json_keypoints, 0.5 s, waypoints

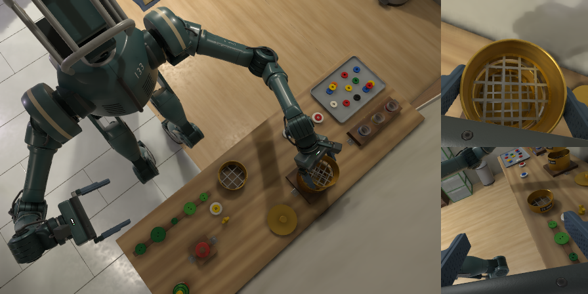R 392 -209 271, 11 93 -36, 98 -15 -9, 110. L 687 329 130, 67 9 -73, 15 -99 2, 104. Base. Camera 620 -41 1047, -21 18 -96, 63 77 0
{"right": {"points": [378.9, -320.1, 314.2, 328.3, -198.9, 277.0, 456.1, -219.0, 264.8]}, "left": {"points": [606.5, 317.8, 217.9, 696.8, 267.8, 131.0, 678.0, 389.9, 129.0]}, "base": [0.0, 0.0, 0.000]}

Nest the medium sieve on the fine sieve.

{"right": {"points": [378.5, -320.2, 314.3, 327.9, -199.0, 277.1, 455.8, -219.1, 264.9]}, "left": {"points": [609.4, 315.5, 185.9, 698.8, 272.3, 98.9, 682.0, 381.0, 97.3]}, "base": [-0.1, 0.0, 0.000]}
